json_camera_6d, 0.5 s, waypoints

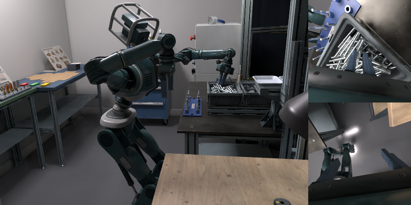R 57 -49 1175, 4 95 30, -27 30 -91, 110. L 453 -132 1883, -26 95 19, 92 19 34, 16. Base. Camera 1410, -4 -95 -30
{"right": {"position": [0.057, -0.049, 1.175], "rotation": [0.961, 0.045, -0.271, -0.272, 0.302, -0.914], "gripper": 0.110}, "left": {"position": [0.453, -0.132, 1.883], "rotation": [-0.285, -0.267, 0.921, 0.921, 0.189, 0.340], "gripper": 0.016}, "base": [0.000, 0.000, 0.000]}

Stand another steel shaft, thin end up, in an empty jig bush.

{"right": {"position": [0.057, -0.049, 1.175], "rotation": [0.961, 0.046, -0.272, -0.272, 0.301, -0.914], "gripper": 0.110}, "left": {"position": [0.450, -0.122, 1.886], "rotation": [-0.287, -0.268, 0.919, 0.920, 0.188, 0.343], "gripper": 0.000}, "base": [0.000, 0.000, 0.000]}
